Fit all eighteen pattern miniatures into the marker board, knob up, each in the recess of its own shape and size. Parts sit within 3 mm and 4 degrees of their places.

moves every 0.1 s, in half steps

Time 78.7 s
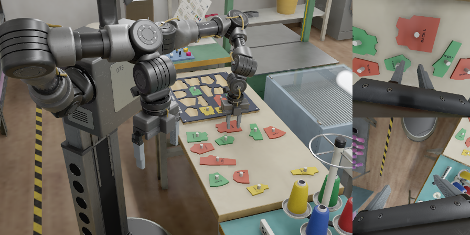C532 R488651449500600500565500576110e427575438 L560744615500600500600500509033e564648669

L472500383500538500500
L459500385500536500500e560516363
L449500391500534500500e549510356
L445500398500532500500e540498351
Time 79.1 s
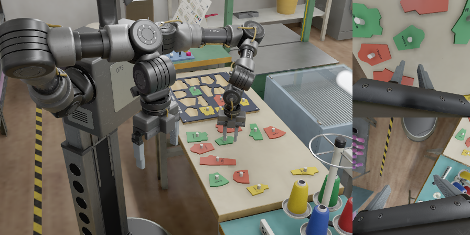C532 R488651449500600500565500576110e427575438 L553745592500600500599500484033e576651642

L442502409500530500500e527498356
L447506426500524500500e513508379
L454514444500518500500e503520407
L468520461498512499500e497524439
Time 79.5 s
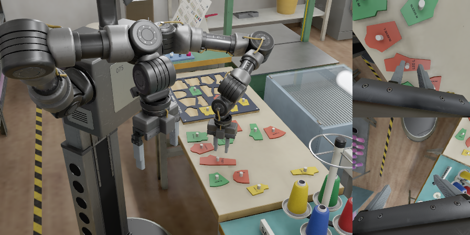C532 R488651449500600500565500576110e427575438 L542746576500600501594500467033e580653617

L481520480e495522467
L494514492e498512491
L498508499
hold
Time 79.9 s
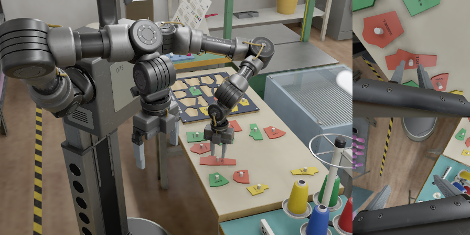C532 R488651449500600500565500576110e427575437 L540749573500600500594499465033e579656613

hold
hold
L500510500
L502520501
L502526501
